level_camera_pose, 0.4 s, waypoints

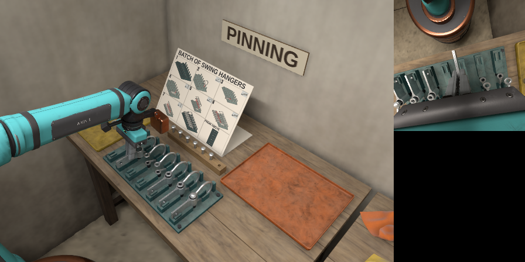R -226 773 754, -16 98 -13, -67 -1 74, 5. Base. Camera 900, 0 66 75, 100 0 0
R444693438484598487433499574005 B500500500

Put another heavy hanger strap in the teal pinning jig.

R452704427484598486431499572000
